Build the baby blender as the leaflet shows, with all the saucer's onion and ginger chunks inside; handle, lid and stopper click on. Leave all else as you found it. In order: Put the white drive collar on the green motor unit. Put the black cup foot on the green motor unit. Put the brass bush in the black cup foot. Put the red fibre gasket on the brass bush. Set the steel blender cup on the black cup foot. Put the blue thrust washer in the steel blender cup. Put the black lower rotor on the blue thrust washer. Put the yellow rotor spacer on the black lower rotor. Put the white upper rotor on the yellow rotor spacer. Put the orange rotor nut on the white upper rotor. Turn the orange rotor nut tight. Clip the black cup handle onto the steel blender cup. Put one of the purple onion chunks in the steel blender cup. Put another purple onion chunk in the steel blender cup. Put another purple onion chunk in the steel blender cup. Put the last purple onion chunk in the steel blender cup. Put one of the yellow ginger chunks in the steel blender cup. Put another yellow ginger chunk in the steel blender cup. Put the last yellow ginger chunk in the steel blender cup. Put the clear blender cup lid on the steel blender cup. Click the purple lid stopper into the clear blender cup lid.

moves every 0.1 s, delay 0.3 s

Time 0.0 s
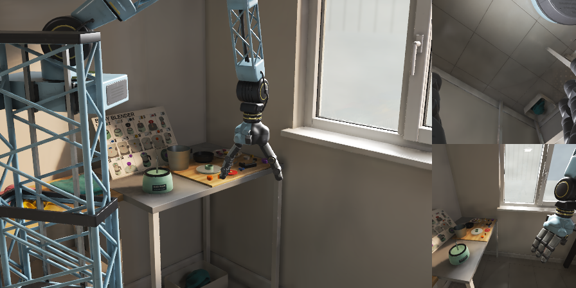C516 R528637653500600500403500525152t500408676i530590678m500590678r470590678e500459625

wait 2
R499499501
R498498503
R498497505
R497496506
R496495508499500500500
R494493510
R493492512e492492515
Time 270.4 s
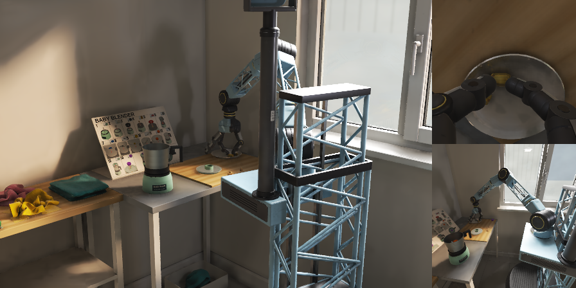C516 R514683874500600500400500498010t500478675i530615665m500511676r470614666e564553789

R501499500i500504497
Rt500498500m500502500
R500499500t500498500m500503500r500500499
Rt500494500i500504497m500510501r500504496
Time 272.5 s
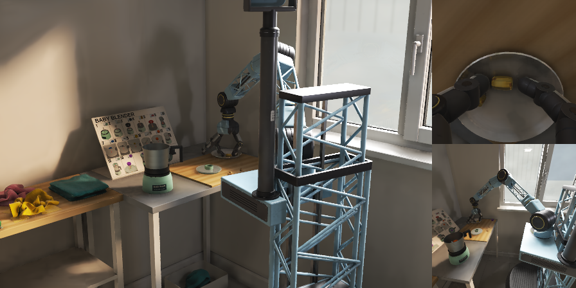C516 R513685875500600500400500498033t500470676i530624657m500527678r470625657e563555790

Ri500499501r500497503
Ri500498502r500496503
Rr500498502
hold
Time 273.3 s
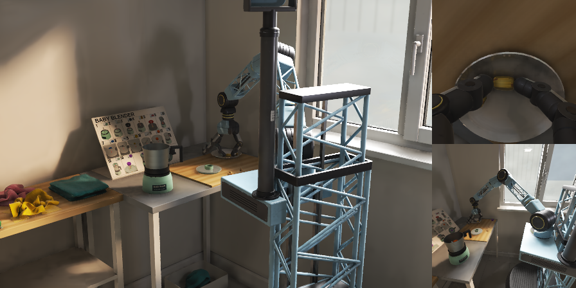C516 R513685875500600500400500498024t500474675i530622659m500522677r470621660e563555790

R498485498m500498500
R496479495500501500500
R489476485500503500500
R478475471500505500500
R469475458500507500500
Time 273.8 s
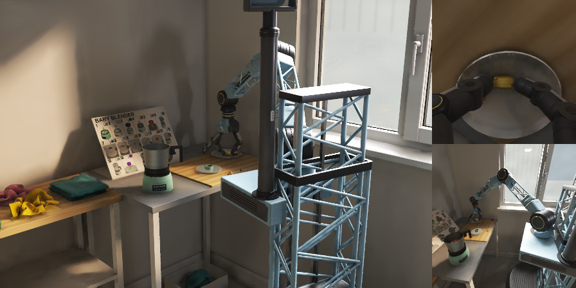C516 R513680874500600500400500499025t500474675i530622660m500522678r470621660e563552788

R464475452500508500500
R464475450500507500500e485470471
R463476449499507500500e485472471
R463476448499507500500e484474470
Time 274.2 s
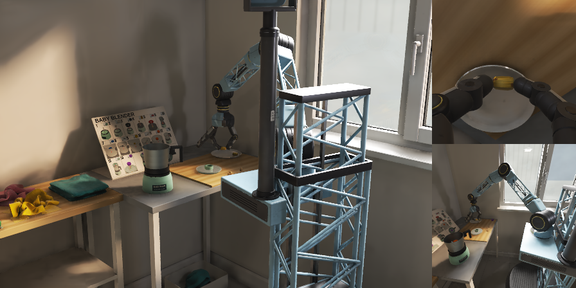C516 R503671861500600500400500507025t500474675i530622660m500522678r470621660e558539777

R463475449499507500500e484476469
R463475449499507500500e485479469
R463475449499507500500e485481469
R462476449499507500500e485482469
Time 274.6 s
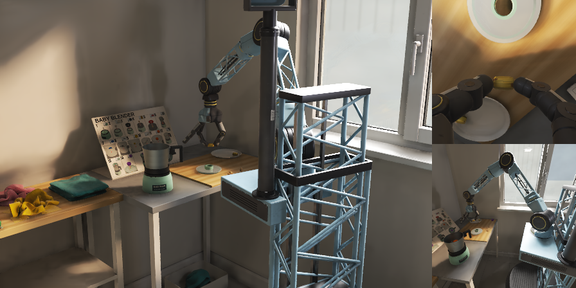C516 R485659836500600501402500518025t500474675i530622660m500522678r470621660e551527764

R462475449499507500500e486483470
R463475450499507500500e487485471
R463475449500507500500e488487472
R463476449500507500500
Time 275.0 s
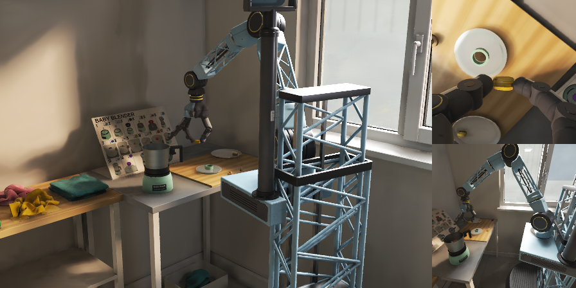C516 R469649814500600500404500529025t500474675i530622660m500522678r470621660e545519750

R463476449499507500500
R463476450499507500500
R464477452499508500500
R468484456499507500500
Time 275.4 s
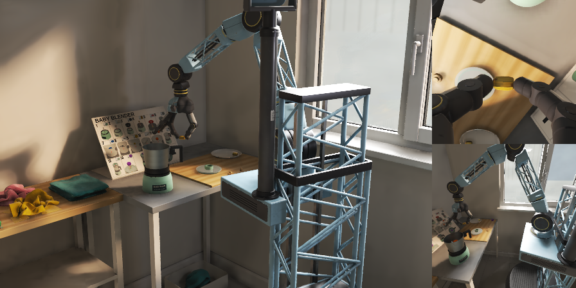C516 R453638792500600501408500539025t500474675i530622660m500522678r470621660e540514738

R475497466500506500500
R483509478500505500500
R492515490
R498514497499501501500
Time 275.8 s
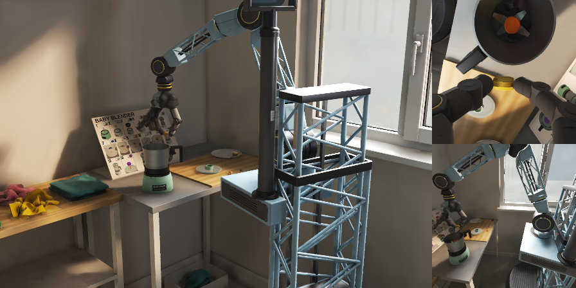C516 R441632775501600500412500547025t500474675i530622660m500522678r470621660e534512730

hold
R500502500
hold
hold
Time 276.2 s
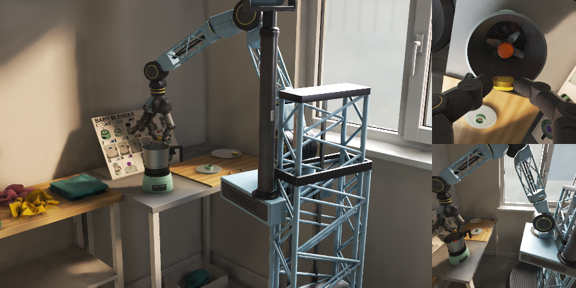C516 R438637771500600500414500551025t500474675i530622660m500522678r470621660e532513732

R500506500
R500512500
R500515500m500499500
R500513500t500499500m500501500
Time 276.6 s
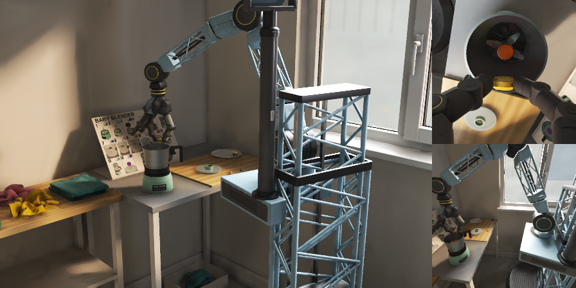C516 R438637771500600500414500551025t500474675i530622660m500522678r470621660e532514732

R500508500
Rt500498500m500501500
Rt500498500m500502500
Rt500497500i500501499m500505500r500501499
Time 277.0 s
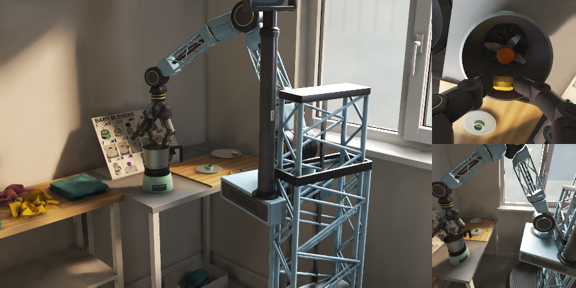C516 R438643771500600500414500551026t500474675i530622660m500523678r470621660e530515734

Ri500502498r500502498
Rm500503500r500503497
Ri500503497
Rt500499501m500499500
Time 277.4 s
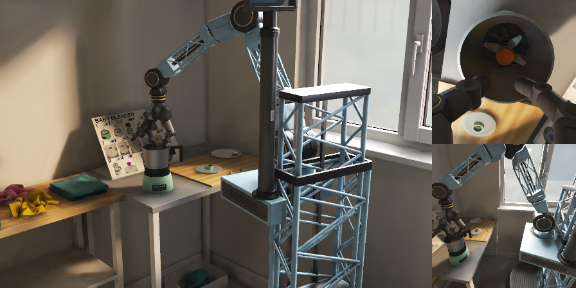C516 R438643771500600500414500551031t500471675i530621660m500526678r470621660e530515734

R500495500t500501500m500497499
R500488500t500499501i500504496m500499500
R500481500t500501500i500505496r500505496
R501478500500498500500i500503497
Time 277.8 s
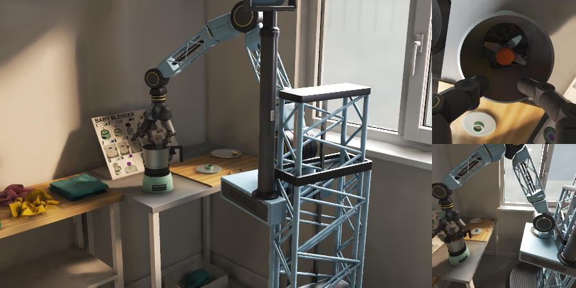C516 R438643771500600500414500551033t500470676i530621661m500527678r470621661e530515734

R506483507500497500500i500505496
R513493517i500502498r500501499
R523503530500497500500
R532510540500495500500e514503515
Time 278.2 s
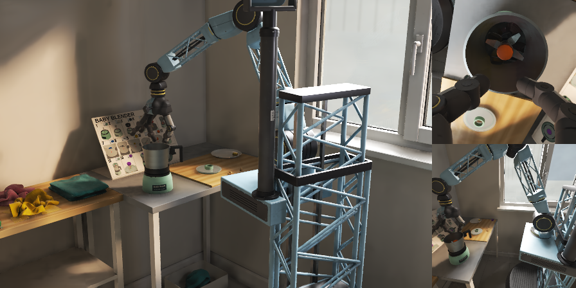C516 R438635772500600500413500549033t500470676i530623658m500527678r470625657e533513731

R538514547500492500500e516505521
R539517550500488500500
R539518550500487500500
R539518550500487499500
